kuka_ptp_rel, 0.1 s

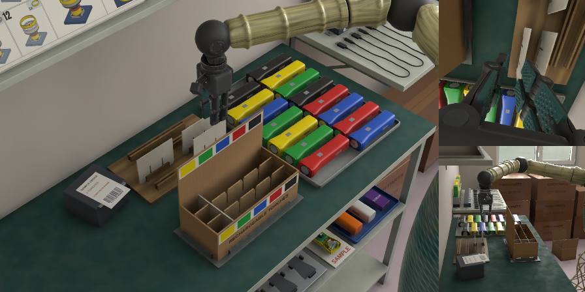R joints 100 22 81 85 -80 -86 -22, 809 31 971, -1 0 -100, 100 -10 -1, 22. Torso joints 604. Base. Camera -190 893 2108, 54 -48 -69, -66 -75 -1

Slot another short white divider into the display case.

PTP_REL {A1 -0.47, A2 0.11, A3 -0.10, A4 -0.64, A5 -0.41, A6 0.23, A7 -2.71}
